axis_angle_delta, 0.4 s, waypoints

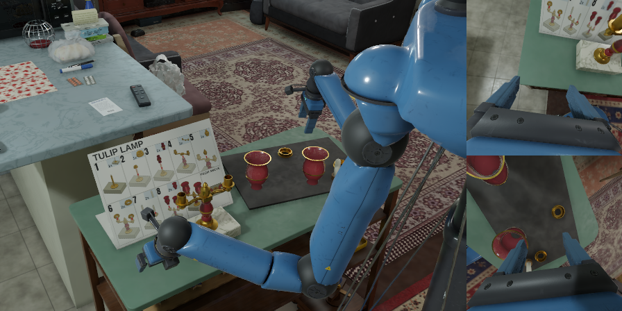R 499 -435 932, 22 -12 -97, 66 -72 24, 72. L 533 327 879, 51 -27 -82, -45 -89 2, 94. Base. Camera -124 999 1783, 46 -71 -54, -84 -55 0

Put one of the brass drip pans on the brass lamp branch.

right position: -4.7 -6.9 -4.1; rotation: 0.16 0.05 -0.99 25.0; gripper: 7.1
base: 0.0 0.0 0.0
